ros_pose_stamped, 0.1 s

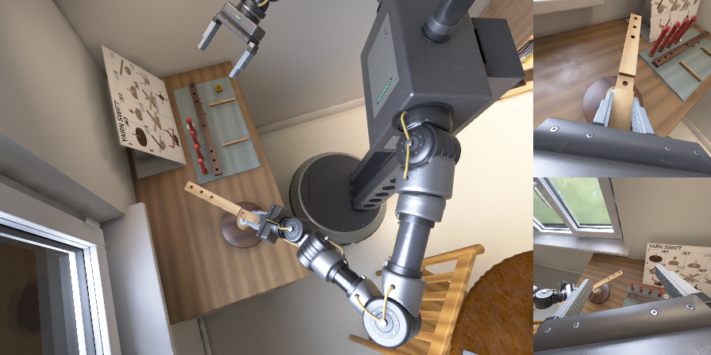R 557 26 518, 58 58 -57, 71 -71 0, 110. L 465 333 128, 67 -32 -67, -43 -90 0, 30. Base. Camera 434 588 1142, -1 -37 -93, -100 -3 2
right_pose: {position: {x: 0.5571, y: 0.0256, z: 0.5183}, orientation: {x: -0.819, y: -0.340, z: -0.427, w: 0.176}}
right_gripper: {position: 0.1100}
left_pose: {position: {x: 0.4646, y: 0.3326, z: 0.1280}, orientation: {x: 0.891, y: -0.201, z: 0.397, w: 0.090}}
left_gripper: {position: 0.0295}
base: {forward: 0.0000, left: 0.0000, turn_left: 0.000}

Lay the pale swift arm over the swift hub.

right_pose: {position: {x: 0.5572, y: 0.0252, z: 0.5182}, orientation: {x: -0.819, y: -0.340, z: -0.427, w: 0.176}}
left_pose: {position: {x: 0.4659, y: 0.3412, z: 0.1178}, orientation: {x: 0.892, y: -0.197, z: 0.398, w: 0.088}}
left_gripper: {position: 0.0006}
base: {forward: 0.0001, left: 0.0000, turn_left: 0.000}
